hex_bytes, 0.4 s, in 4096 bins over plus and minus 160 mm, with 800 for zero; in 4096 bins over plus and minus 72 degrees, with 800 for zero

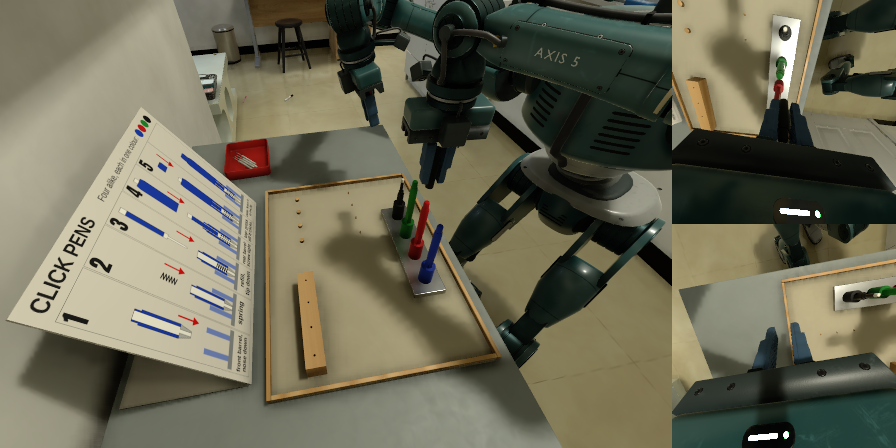R 67 321 638, 25 97 6, 23 0 -97, 20. L 146 306 405, 0 100 0, 100 0 7, 15. Base. Camera 503, -2 72 70, 100 3 0

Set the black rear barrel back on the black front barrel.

7AD56C7FF81697B7DBD1FBAF74B8CD800800690EC7800800800
